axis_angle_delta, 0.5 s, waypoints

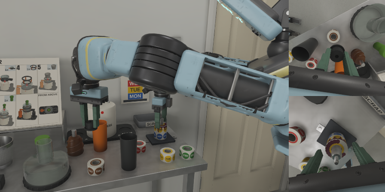R 531 -61 85, -1 0 -100, 5 -100 0, 76. L 655 252 173, 1 0 -100, 99 11 1, 31. Base. Camera 222 741 434, 42 -87 -26, -90 -44 1

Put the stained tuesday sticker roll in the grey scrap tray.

right position: 0.0 0.0 -1.9; gripper: 4.9
left position: 0.0 0.0 0.0; gripper: 1.9
base: 0.0 0.0 0.0
